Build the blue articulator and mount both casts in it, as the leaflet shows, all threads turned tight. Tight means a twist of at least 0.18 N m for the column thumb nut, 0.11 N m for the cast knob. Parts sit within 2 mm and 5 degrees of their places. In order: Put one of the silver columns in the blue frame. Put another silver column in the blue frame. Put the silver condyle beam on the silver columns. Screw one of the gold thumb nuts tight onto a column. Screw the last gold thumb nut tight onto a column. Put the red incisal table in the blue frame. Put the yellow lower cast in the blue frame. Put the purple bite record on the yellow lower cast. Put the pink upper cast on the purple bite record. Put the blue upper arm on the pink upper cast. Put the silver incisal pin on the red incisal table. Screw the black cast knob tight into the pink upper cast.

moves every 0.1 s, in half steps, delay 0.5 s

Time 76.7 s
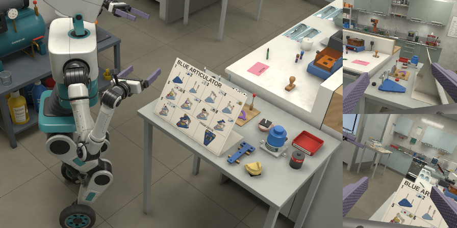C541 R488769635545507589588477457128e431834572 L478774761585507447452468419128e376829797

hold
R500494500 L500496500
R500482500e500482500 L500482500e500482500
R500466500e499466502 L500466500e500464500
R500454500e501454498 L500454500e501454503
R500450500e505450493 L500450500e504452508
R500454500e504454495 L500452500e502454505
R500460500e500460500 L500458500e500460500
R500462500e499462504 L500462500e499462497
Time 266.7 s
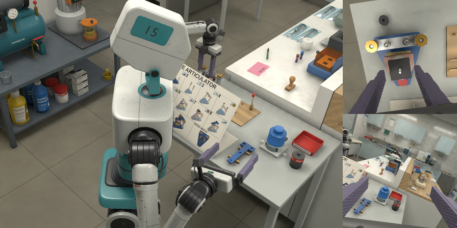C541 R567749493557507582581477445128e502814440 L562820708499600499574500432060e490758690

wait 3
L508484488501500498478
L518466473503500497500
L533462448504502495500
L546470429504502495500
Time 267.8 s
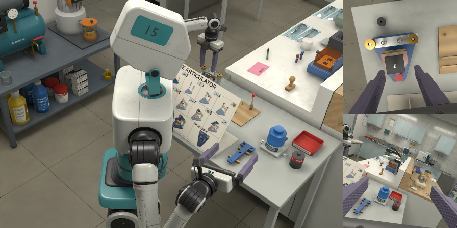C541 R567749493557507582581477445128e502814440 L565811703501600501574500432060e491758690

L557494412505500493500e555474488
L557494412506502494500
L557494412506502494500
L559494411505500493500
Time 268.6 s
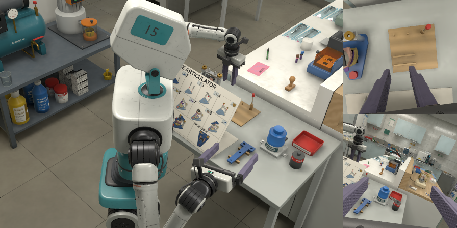C541 R567749493557507582581477445128e501814440 L587805668509599510573501432038e512748687

L555492411505500491500e570480442
L551494410507500492500e568480435
L544494405506502494500
L531492401506502494500
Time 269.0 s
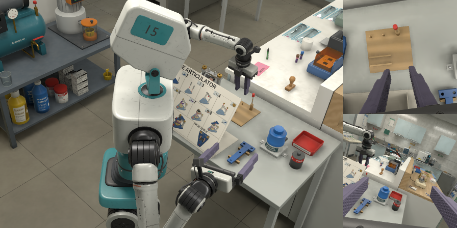C541 R567749493558507582580477445128e501814440 L602804646514598516573501432038e528744679

L510492400505500491500
L491494401505500491500
L465494409505500493500e524480449
L443498416504500495500e515476457
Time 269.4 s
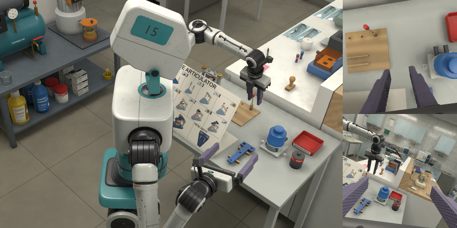C541 R568749493558507581580477445128e502814440 L613803626519596521573501431038e544738666

L429508426503502497500
L427522436503502499500
L436548447503500499500
L449572458
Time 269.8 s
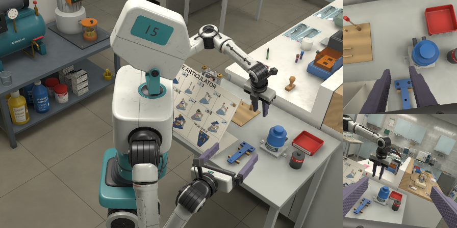C541 R568749493557507582581477445128e502814440 L614801604524594526573500431038e555735651

L467592473
L484600486500500500500e520546480
L494598494e516544485
L499586497
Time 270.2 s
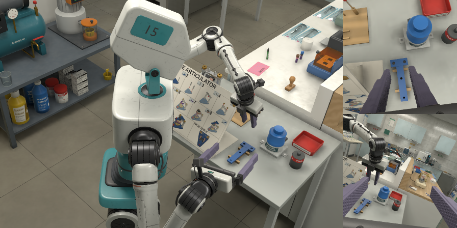C541 R567749493557507582581477445128e502814440 L599804589527592528572500431038e558732642

L500566500
L499546502
L500524500
hold
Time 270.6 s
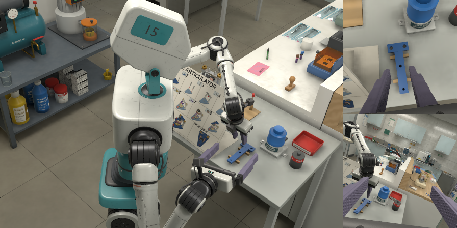C541 R568749493557507582581477445128e502814440 L593824584528592529572500431038e563740636

L500500500
hold
L500502500
L499518502
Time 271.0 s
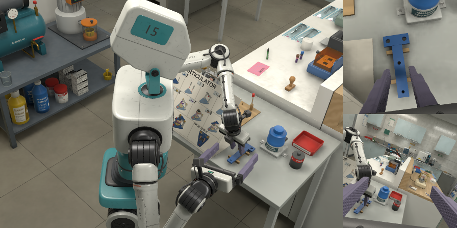C541 R568749493557507582581477445128e501814440 L592838584528592529572500431038e565748634

L501534504
L501536503
L500530500
L500518500
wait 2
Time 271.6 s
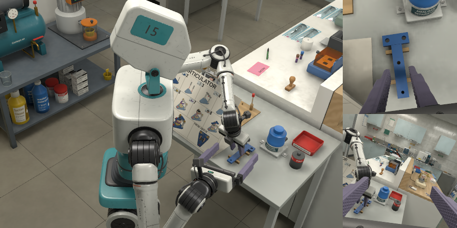C541 R567749493557507582581477445128e501814440 L593838584528592529572500431038e565750634

hold
L500498500500500500462
hold
L500500500
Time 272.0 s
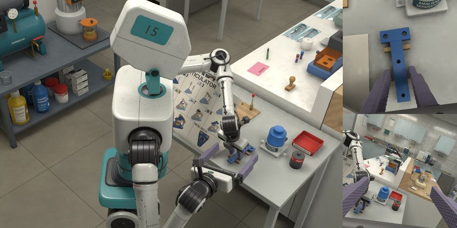C541 R568749493557507582581477445128e501814440 L593846584528592529572500431038e566754633

hold
hold
hold
hold
hold
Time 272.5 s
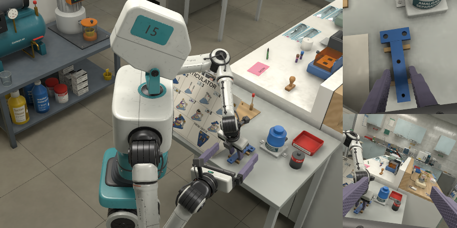C541 R567749493557507582581477445128e501814440 L593846584528592529572500431038e566754633

L500476500
L500450500
L500424500e492452510
L500408500e489444513
L501398503e485440512
L506396506
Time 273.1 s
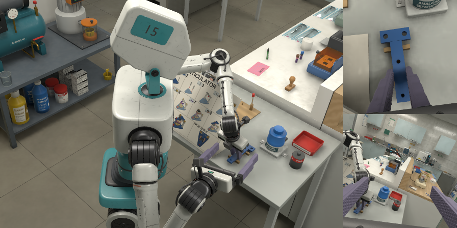C541 R567749493557507582581477445128e501814440 L593846584528592529572500431025e566754633

L520400516
L534410531
L551432548
L567456562
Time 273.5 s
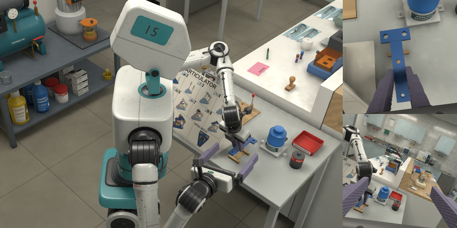C541 R568749493557507582581477445128e502814440 L593831584528592528572500431025e564745636

L572478572
L567494579e482506538
L549504590e477510547
L526504599e466510560
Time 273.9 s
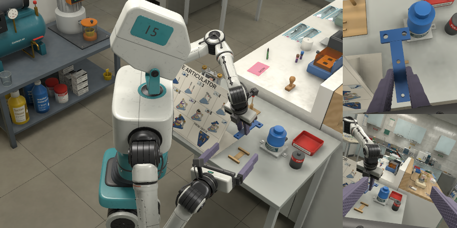C541 R567749493557507582581477445128e502814440 L597809588527592529572500431025e560734641

L499506604e454510569
L477506600e442510575
L459506596e433512574
L448504592
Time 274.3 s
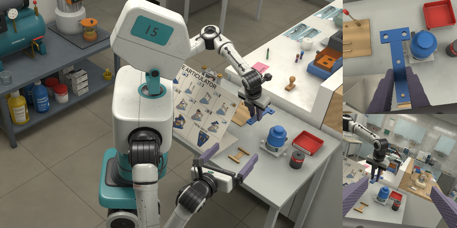C541 R568749493557507582581477445128e502814440 L610803601527592528572500431025e556734649

L441506587
L437506586
L436506585
L437506586
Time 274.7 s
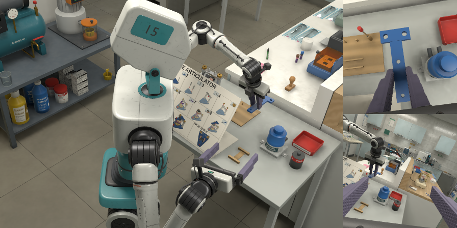C541 R568749493557507582581477445128e501814440 L613804623528592528572500431025e546737664

L438504584
L438504584
L437506586
L437506586
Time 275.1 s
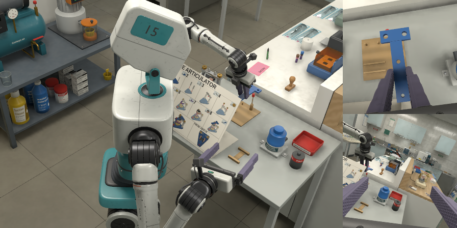C541 R568749493557507582581477445128e502814440 L602806642528592528572499430025e528742679

L437506586
L438506584
L438510584e412554490
L438514584503498499500
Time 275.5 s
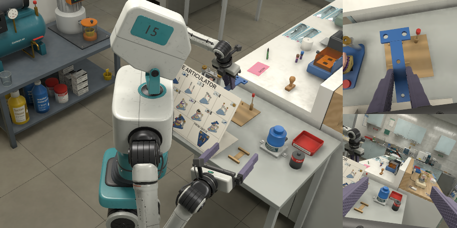C541 R568749493557507582581477445128e502814440 L587807664528592528572499431025e507750688

L443520575
L451526567
L466530547
L481532525
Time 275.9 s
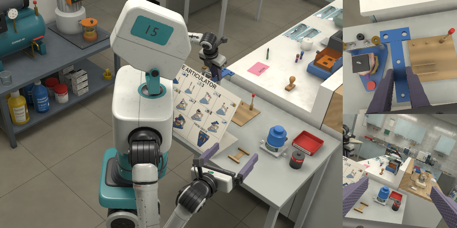C541 R567749493557507582581477445128e502814440 L573809683528592528572499431025e485761690

L492520510e491510495
hold
hold
hold
